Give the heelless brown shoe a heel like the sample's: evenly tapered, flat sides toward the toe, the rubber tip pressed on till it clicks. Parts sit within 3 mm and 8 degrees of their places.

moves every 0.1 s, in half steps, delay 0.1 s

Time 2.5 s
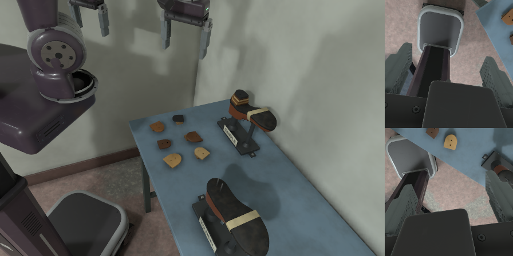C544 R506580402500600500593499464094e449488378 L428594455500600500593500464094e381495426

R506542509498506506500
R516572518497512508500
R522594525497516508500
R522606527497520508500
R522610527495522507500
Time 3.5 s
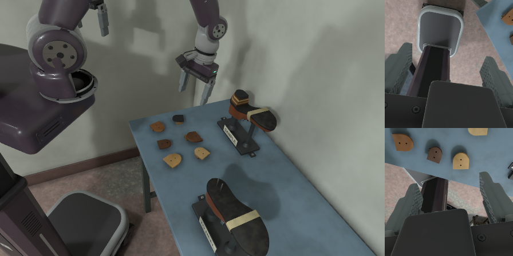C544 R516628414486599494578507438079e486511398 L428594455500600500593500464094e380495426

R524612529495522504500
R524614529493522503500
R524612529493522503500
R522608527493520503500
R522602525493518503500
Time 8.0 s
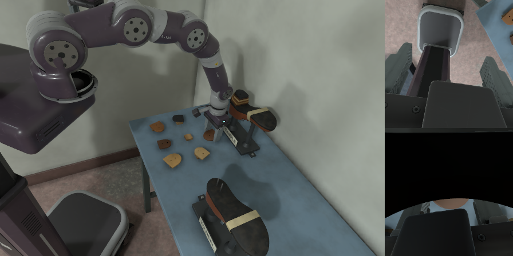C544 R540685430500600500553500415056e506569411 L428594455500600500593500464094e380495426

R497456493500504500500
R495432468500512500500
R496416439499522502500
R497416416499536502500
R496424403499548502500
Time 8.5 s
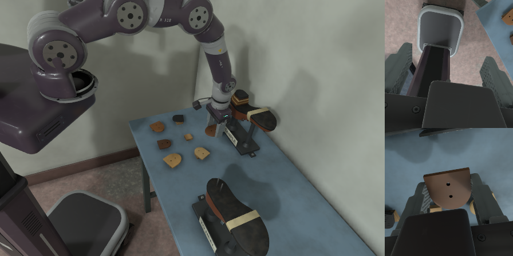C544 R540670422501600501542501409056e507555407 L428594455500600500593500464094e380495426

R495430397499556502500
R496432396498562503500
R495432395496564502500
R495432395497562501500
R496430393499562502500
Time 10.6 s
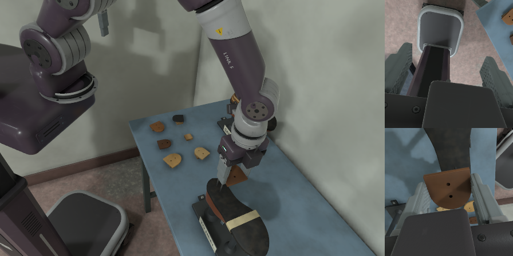C544 R540627338500600500409500458056e495517353 L428594455500600500593500464094e380495426

R477520516
R473530518500498500500
R478532514
R487530508
R494526501
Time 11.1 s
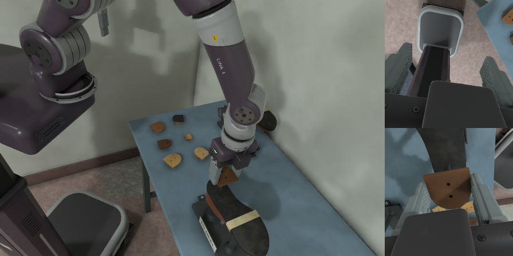C544 R536633341500600500409500457056e496519354 L428594455500600500593500464094e380495426

R497520501
R497516501
R497512501
R498512499
hold
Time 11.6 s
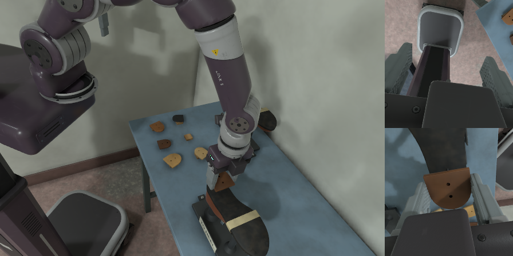C544 R535639341500600500410500457056e498522353 L428594455500600500593500464094e380495426

R498502499
hold
hold
R497514501
R497528501
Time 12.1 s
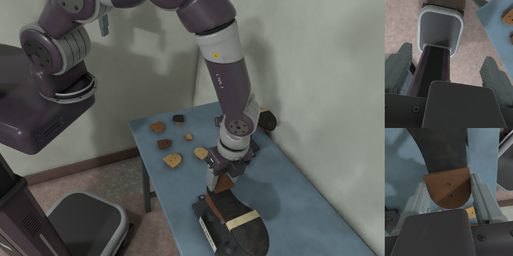C544 R535640341500600500409500457056e498523353 L428594455500600500593500464094e380495426

R498532499
R498526499
R497516501
R497508501500500500513
hold
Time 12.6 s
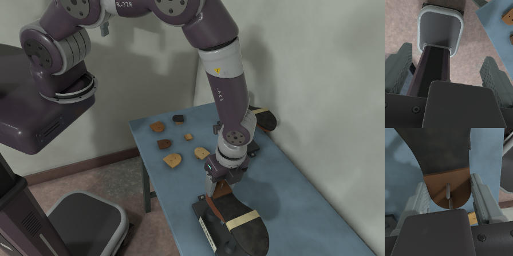C544 R535647341500600500409500457056e501529352 L428594455500600500593500464094e380495426

R498498499
hold
R497494501
R497476501
R495454504500500500506
R483436522500496500500
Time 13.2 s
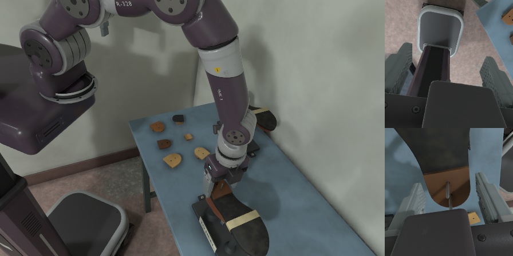C544 R535646341500600500410500457069e500527352 L428594455500600500593500464094e380495426

R466430547500486500500
R448454573500462500500
R437492592500436500500e487466551 Le502502501
R432526599502416501500
R435546596501406503500
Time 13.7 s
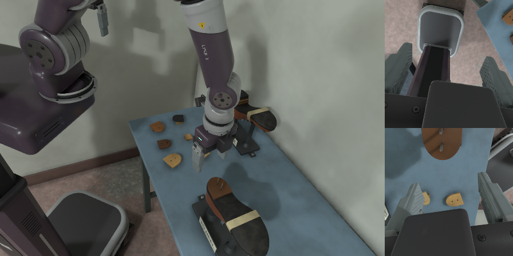C544 R526634356501600499424500435075e493514362 L427594455500600500593500464094e380495426

R439564586502404501500
R443576580502402501500
R445586574502400501500e546568560 Le498500499
R450590570500400500500e547578566
R454594563501402498500
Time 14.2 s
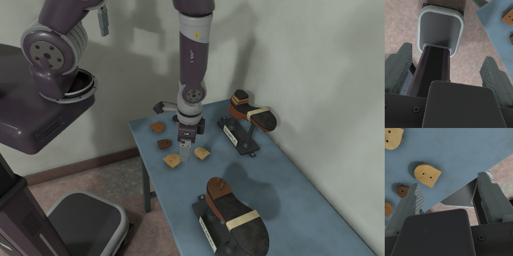C544 R510651378500600500502500400075e500524377 L428594455500600501593500464094e380495426

R462590552501408498500
R474574535503428499500
R483554518503452499500
R491530506501476498500
hold
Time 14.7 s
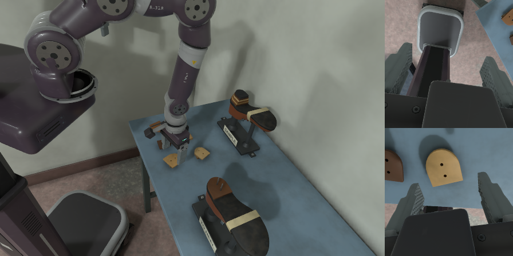C544 R502673390500600500568500426075e507545391 L428594455500600500593500464094e380495426

hold
R498498499500500500500
hold
hold
R493514500500500500488
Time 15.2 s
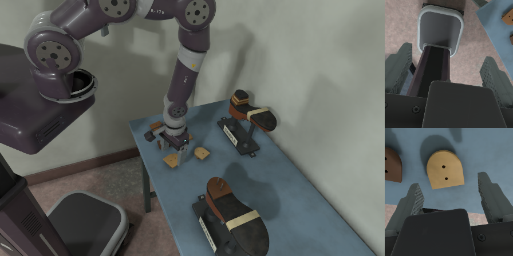C544 R502674390500600500570500429075e507546392 L428594455500600500593500464094e380495426

R487530501
R488536499
R496532499
R498518499
R498506499501500498478
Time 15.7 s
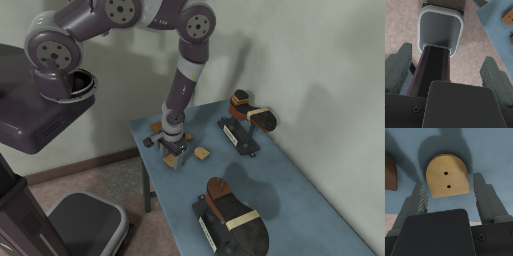C544 R500682391500600500570500429063e508554392 L428594455500600500593500464094e380495426

hold
hold
hold
R498494499
R498478499
R499454494500496500500
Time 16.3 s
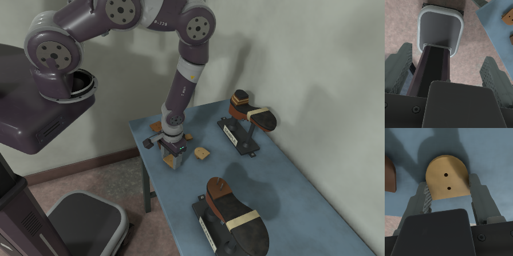C544 R500682391500600500570500429052e508555392 L428594455500600500593500464094e380495426

R508426481500486500500
R519406469500476500500
R528398456499462502500
R534398446499450502500
R541398441499444502500
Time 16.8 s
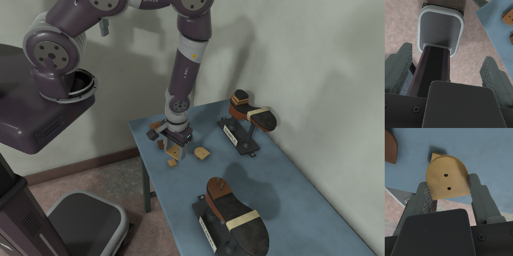C544 R504662385501600500581500442052e504535384 L428594455500600500593500464094e380495426

R539402439500442500500e453416444
R543406437500442500500e450428446
R547410431500442500500
R556430417499442502500
R565454409499444502500
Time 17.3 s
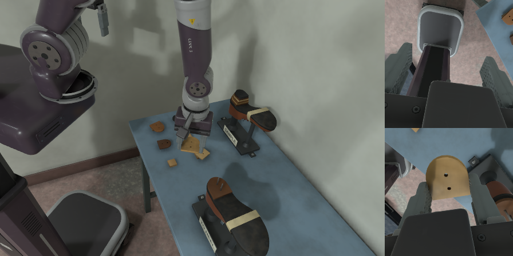C544 R516637368501600501600499491052e492513369 L428594455500600500593500464094e380495426

R567482405500444500500
R563502408498448499500
R550510427498460499500
R534508450499474497500
R515502474499486497500
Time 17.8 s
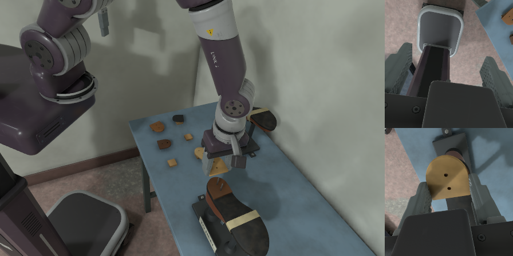C544 R533633345499600501593501537052e495517356 L428594455500600500593500464094e380495426

hold
R498498499
hold
hold
hold
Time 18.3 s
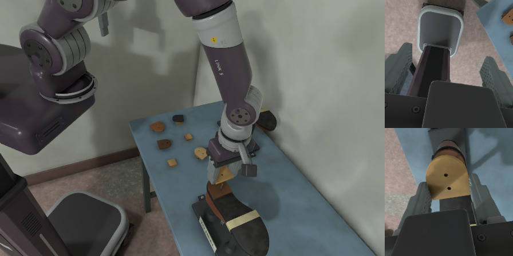C544 R535634342500600501591500542052e496518354 L428594455500600500593500464094e380495426

R500498500
R499498502
R499498502
hold
hold
R501502491
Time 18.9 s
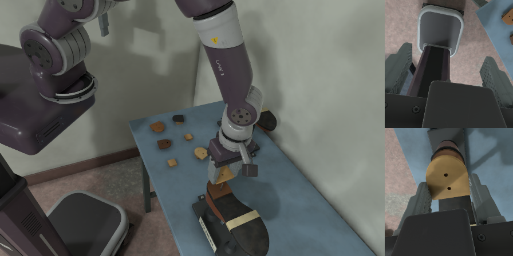C544 R535634342500600501591500542052e496519354 L428594455500600500593500464094e380495426

R503508485
R503512488498502499500
R502514494
R499514497
R497514501
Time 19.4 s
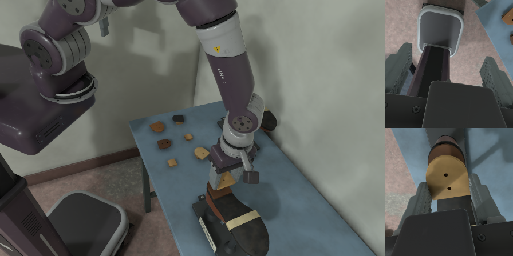C544 R536637340500600500591500542052e498521353 L428594455500600500593500464094e380495426

R497514501
R498512499
R498510499
hold
hold
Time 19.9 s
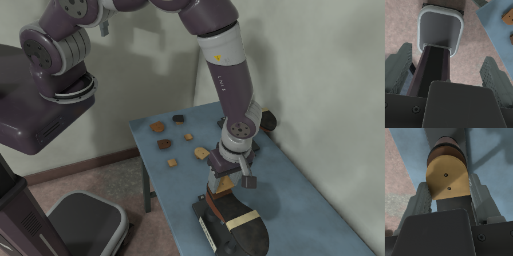C544 R536640340500600500591500542052e499524352 L428594455500600500593500464094e380495426

hold
R499510502
R499522502
R500526500
R500520500
R500512500
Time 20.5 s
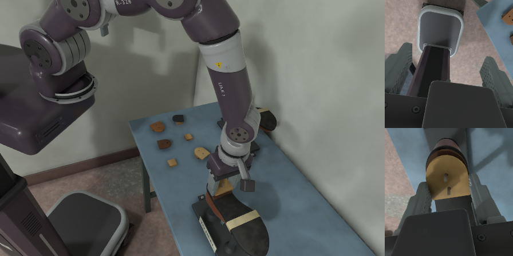C544 R536644340500600500591500542052e501527351 L428594455500600500593500464094e380495426

R500504500500500500513
hold
R497500501
hold
R497494501
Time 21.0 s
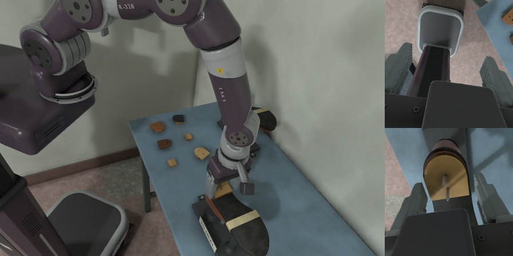C544 R537646340500600500591500542065e502528351 L428594455500600500593500464094e380495426

R497476501
R494456505500500500506
R482440529
R465440558500498500500
R451468585500496500500
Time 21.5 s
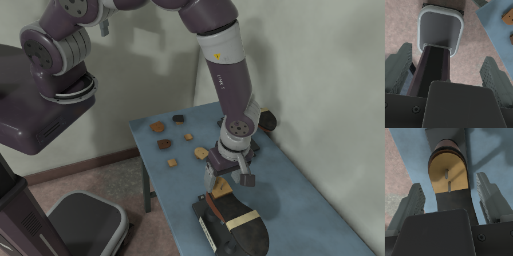C544 R535638342500600500591500542071e498521354 L428594455500600501593500464094e380495426

R444502600500494500500
R442526606501494503500
R441536605501492503500
R442540603502490501500
R442540603503490499500
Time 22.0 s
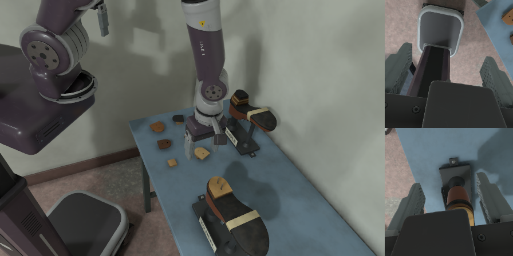C544 R521639368500600499589500546071e495516369 L428594455500600500593500464094e380495426

R439540604502490501500
R439542604500490500500
R442542603500490500500e513534598 Le499500502
R443542601503490499500e505536603
R441544600501490498500e489540609
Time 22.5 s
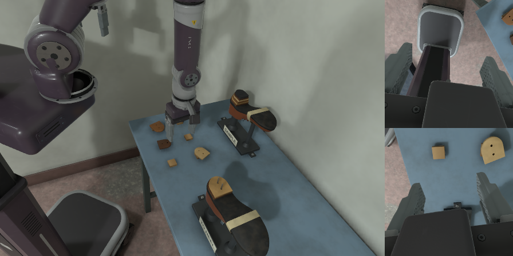C544 R506650395500600500584500554071e496523392 L428594455500600501593500464094e380495426

R441544600500492500500
R441542600500492500500
R441544600501490498500
R446550594503490499500
R455556583503492499500
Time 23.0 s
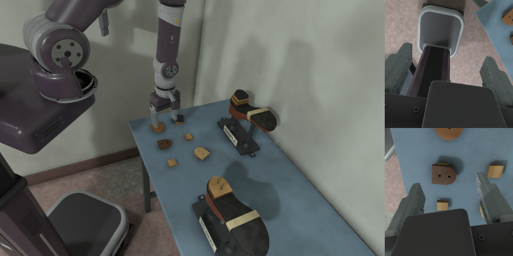C544 R490662422500600499579500561071e488534420 L428594455500600500593500464094e380495426

R471554557502494501500
R484546530
R494526513503498499500
R496508502
hold
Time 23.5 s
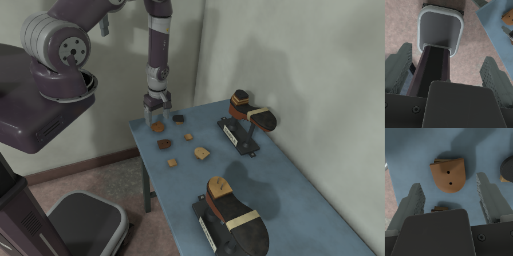C544 R483675435500600499577501564071e481547432 L428594455500600500593500464094e380495426

hold
R498514499500500500488
R500528500
R500534500
R500532500
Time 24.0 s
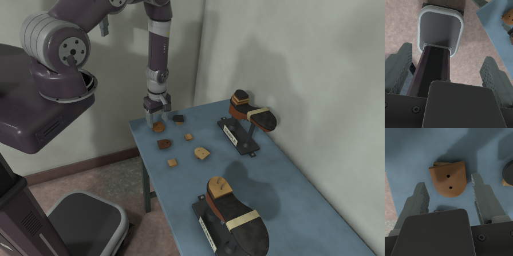C544 R483678435500600500576500565059e481550433 L428594455500600500593500464094e380495426

R498520499
R497506498501500498478
hold
hold
hold
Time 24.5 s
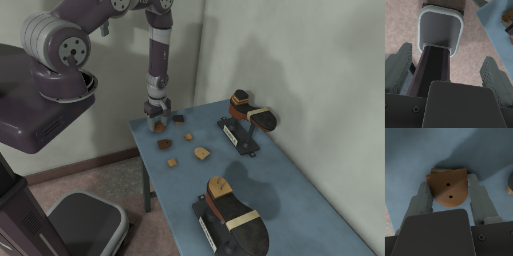C544 R483683435500600500576500565049e482555433 L428594455500600500593500464094e380495426

R498494499
R499476497
R501456491500504500500
R510436471500514500500
R524426446499530502500
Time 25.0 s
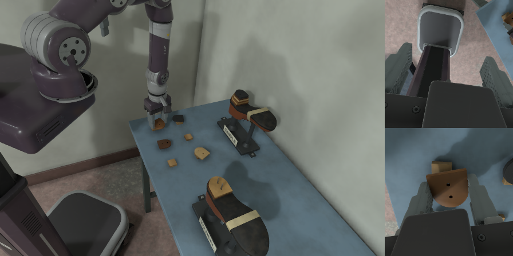C544 R484676434500600500578499563049e482550432 L428594455500600500593500464094e380495426

R534428429499552502500
R538436419497570501500
R541442414498586499500
R541446414498596499500e538448417 Le498500499
R540446413497602501500e531450415
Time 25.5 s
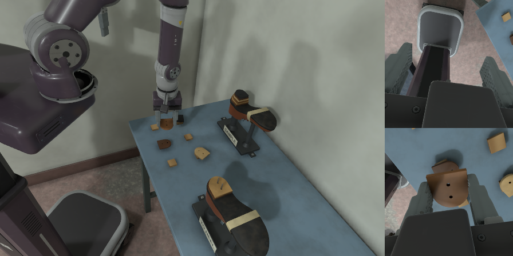C544 R495659415500600501600500508049e491532414 L428594455500600500593500464094e380495426

R541446414499604502500e519450411
R540446413500604500500e509452409
R535448413500602500500e504456413
R538448412500602500500
R540450409499604502500
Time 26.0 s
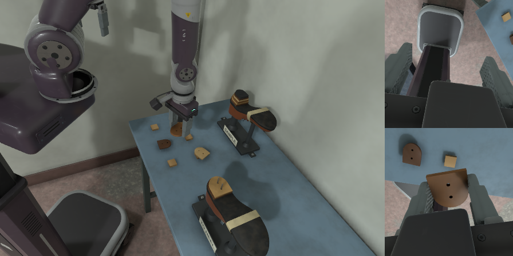C544 R506645395500600501572500430049e494519390 L428594455500600500593500464094e380495426

R546452408497604501500
R546458408497602501500
R547466406497602501500
R548474402497602501500
R550484401497602501500
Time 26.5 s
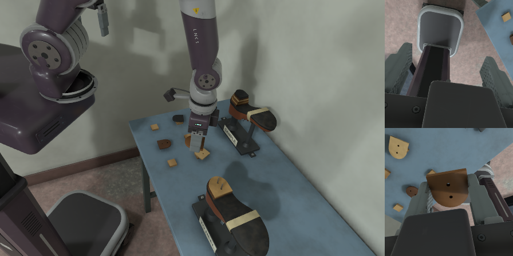C544 R520633368500600501476501403049e492511371 L428594455500600500593500464094e380495426

R550492401498600499500
R550498401498588499500
R548498405498574499500
R537498424498552499500
R527498446498530499500
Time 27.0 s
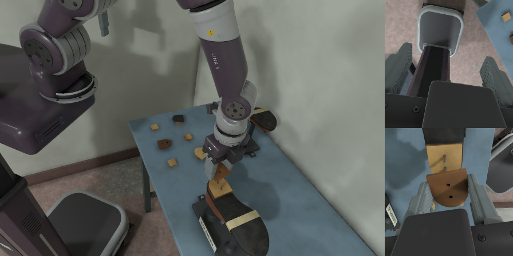C544 R534632343500600501414500449049e495516355 L428594455500600500593500464094e380495426

R515498471498514499500
hold
hold
R497498501
R497500501
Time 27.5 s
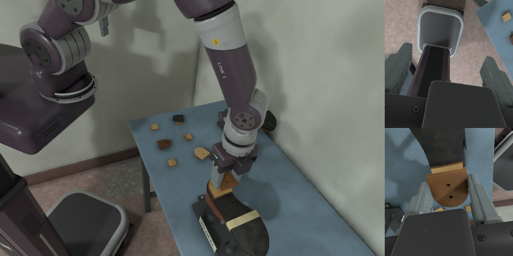C544 R537632338500600500410500457049e496518352 L428594455500600500593500464094e380495426

R495506511500502500500
R493514522
R494518520
R495520514
R497518505
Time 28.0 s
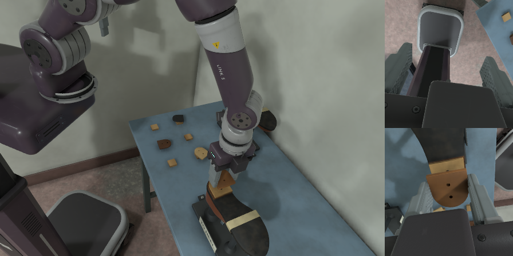C544 R536636341500600500409500458049e497519353 L428594455500600500593500464094e380495426

R499516502
R497514501
R497512501
R498506499
hold
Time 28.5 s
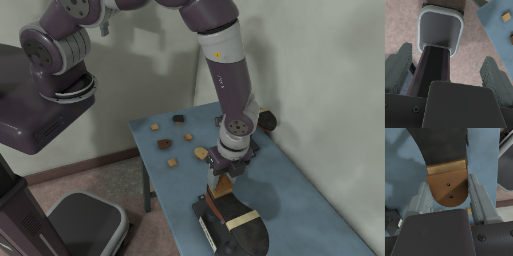C544 R535640341500600500409500458049e499523353 L428594455500600500593500464094e380495426

hold
R497512501
R497526501
R500522500
R500508500500500500513
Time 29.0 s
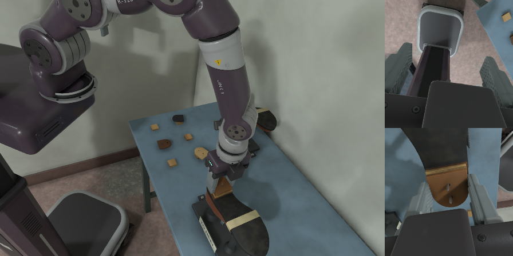C544 R535644341500600500409500458049e501525352 L428594455500600500593500464094e380495426

R497500501
hold
hold
R497496501
R497478501
R497458505500500500506
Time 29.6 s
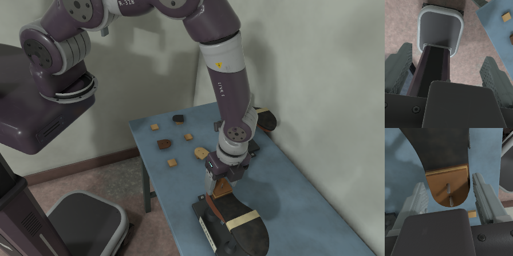C544 R535644342500600500409500458062e501526352 L428594455500600500593500464094e380495426

R496446517500498500500
R495448533500492500500
R494460547500476500500
R494474559500458500500
R495484564502436501500
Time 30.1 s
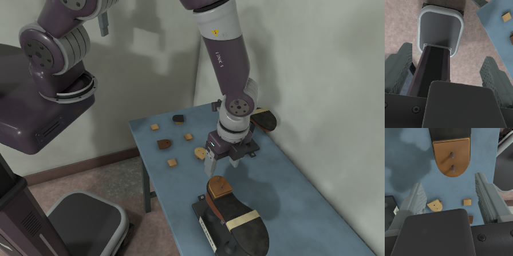C544 R535632349500600500415500447068e497517358 L428594455500600501593500464094e380495426

R494490566502418501500
R491500566500406500500
R491510566500402500500
R493520563502400501500
R494526559502398501500
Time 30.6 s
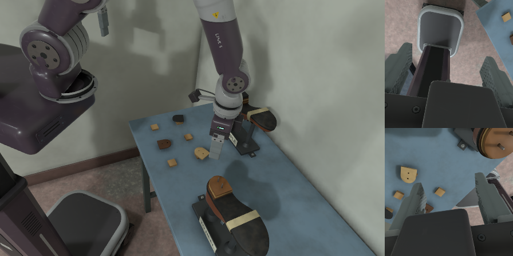C544 R533633367500600499480499402068e496515368 L428594455500600501593500464094e380495426

R494534554503398499500
R494540552503400499500
R493544549501398498500
R493546546501398498500
R495548543501398498500
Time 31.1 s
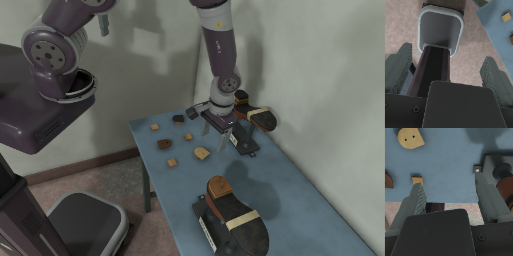C544 R532644382500600500568500427068e501521378 L428594455500600500593500464094e380495426

R495548543501398498500
R495548543500400500500
R496548541500400500500
R495550540503400499500
R496552538503402499500
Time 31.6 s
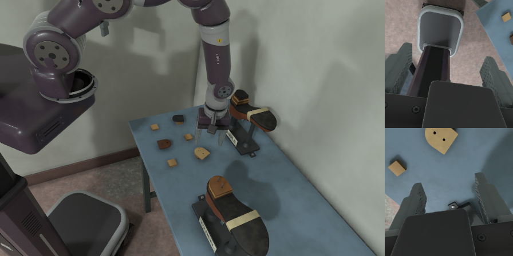C544 R531657393500600499599501513068e506533387 L428594455500600500593500464094e380495426

R496554534501414498500
R497554529501432498500
R495550521501452498500
R497542512501470498500
R497524505
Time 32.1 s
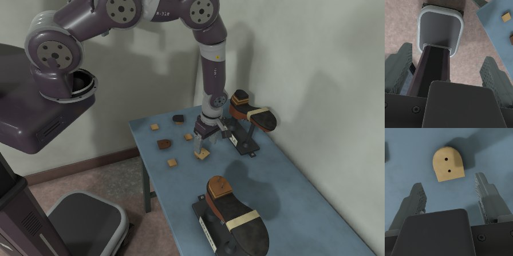C544 R530672401500600499571501570068e509546394 L428594455500600500593500464094e380495426

R497508501
R498498499501500498500
hold
hold
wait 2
R498514499500500500488
